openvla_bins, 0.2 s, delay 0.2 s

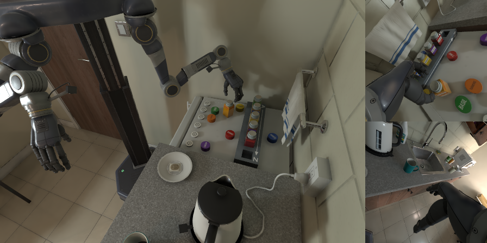R -379 101 628, 7 70 71, 32 66 -68, 96, tips 15 -12 123, 21 106 124, 4 106 125, -13 107 122, -28 104 102. L 263 -134 1035, 8 70 71, -63 -51 58, 55, tips 14 -12 124, 24 -82 126, 7 -82 125, -10 -40 66, -21 -39 59. Base. Camera 791, -7 -70 -71

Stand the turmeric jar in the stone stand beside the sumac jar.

128 128 128 128 128 128 255 128 128 128 128 128 128 128 128 128 128 128 128 128 128 128 128 129 129 128 128 128 146 128 128 128 128 128 128 128 128 128 128 128 128 128 128 128 128 128 128
